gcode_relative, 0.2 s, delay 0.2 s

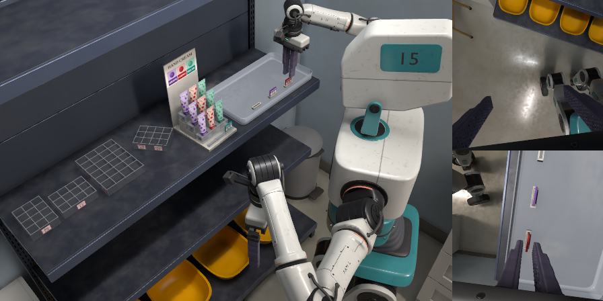R 393 -455 1066, 0 1 -100, 90 -43 0, 18. L 269 331 1106, 0 0 -100, 0 -100 0, 128. Base. Camera 94 974 2079, 27 -66 -70, -94 -33 -4

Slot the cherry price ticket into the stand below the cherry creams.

T1 G91 G1 X0.4 Y-0.2 Z-12.0 A-0.1 B0.1 C-0.2 S17.8
